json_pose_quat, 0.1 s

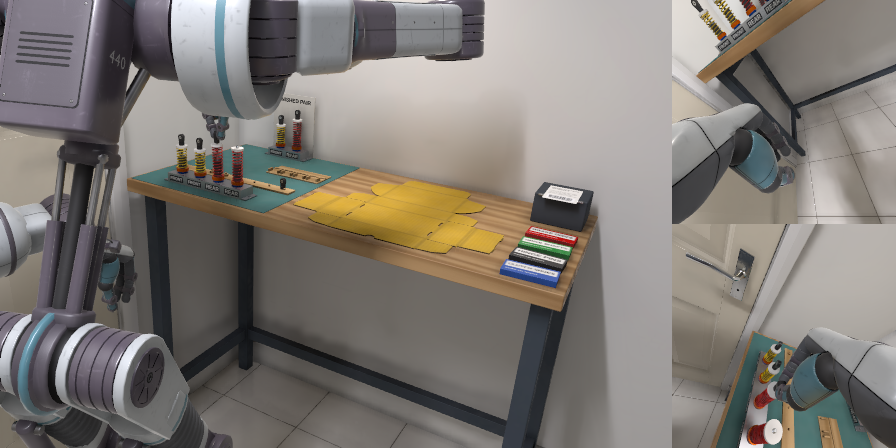R 592 58 1005, -1 0 -100, 55 83 -1, 0, tips 22 48 153, 24 71 155, 9 54 81. L 274 169 688, 0 0 -100, -100 0 0, 20, tips 22 -38 153, 30 -78 154, 6 -78 154. Base. Camera -753 -479 1333, 92 16 -36, 19 -98 6
{"right": {"position": [0.592, 0.058, 1.005], "rotation": [0.003, -0.289, -0.957, 0.003], "gripper": 0.000, "thumb": [0.022, 0.048, 0.153], "index": [0.024, 0.071, 0.155], "middle": [0.009, 0.054, 0.081]}, "left": {"position": [0.274, 0.169, 0.688], "rotation": [0.001, -0.708, 0.706, 0.000], "gripper": 0.020, "thumb": [0.022, -0.038, 0.153], "index": [0.030, -0.078, 0.154], "middle": [0.006, -0.078, 0.154]}, "base": [0.000, 0.000, 0.000]}

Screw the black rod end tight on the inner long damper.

{"right": {"position": [0.592, 0.058, 1.006], "rotation": [-0.001, -0.443, -0.896, 0.002], "thumb": [0.023, 0.059, 0.149], "index": [0.026, 0.060, 0.151], "middle": [0.009, 0.055, 0.079]}, "left": {"index": [0.030, -0.078, 0.155], "middle": [0.006, -0.079, 0.154]}}
